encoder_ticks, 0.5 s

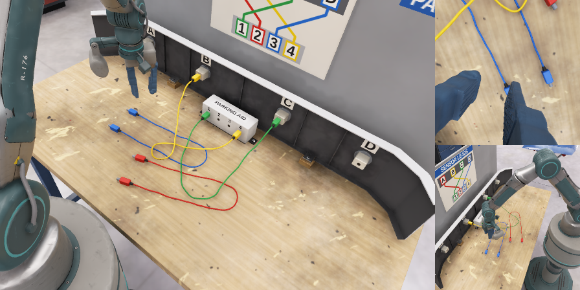R joints -27 37 103 -1 39 -29, 527 246 956, 1 0 -100, -83 56 -1, 33. Torso joints 243. Base. Camera 27 -359 1594, 57 35 -75, 60 -80 9
1745,2473,3217,2038,2493,1723,33,243,0,0,2048

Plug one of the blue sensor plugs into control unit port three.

1665,2504,3344,2045,2335,1375,33,243,0,0,2048
